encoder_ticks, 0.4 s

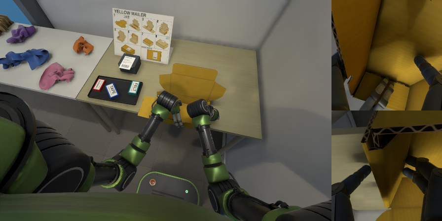R joints -26 4 100 -47 -100 -69, 531 -114 31, 38 0 -93, -4 100 -2, 58, tips 0 -37 145, 12 40 147, -12 36 147. L joints -19 1 106 -4 -74 -138, 490 32 30, -9 -35 -93, 95 24 -18, 97, tips 0 59 145, 12 -54 147, -12 -57 146. Torso joints 558. Base. Camera 94 16 806, 47 12 -87, 24 -97 0
1752,2094,3190,1518,909,1267,58,0,-37,145,12,40,147,-12,36,147,1827,2063,3252,1997,1208,476,97,0,59,145,12,-54,147,-12,-57,146,558,0,0,2048

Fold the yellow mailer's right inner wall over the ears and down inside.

1754,2095,3188,1520,911,1267,55,0,-37,145,12,33,146,-12,36,147,1831,2071,3231,2010,1196,475,96,0,57,146,12,-54,146,-12,-55,147,558,0,0,2048
